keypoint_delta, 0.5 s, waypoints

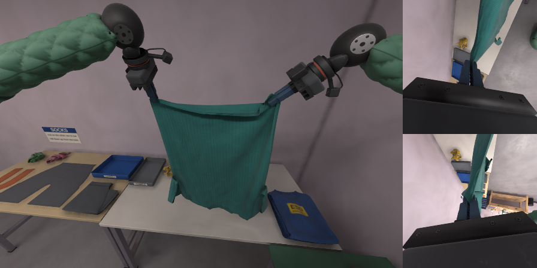R 239 100 455, -62 70 36, -10 39 -92, 3. L -173 98 499, 5 88 48, -10 48 -87, 4. Base. Head 6 26. Camera 929, 0 44 90, 100 0 0

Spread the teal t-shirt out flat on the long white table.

R499500500500501496501498505 L499500500501498504500502496 B393501498
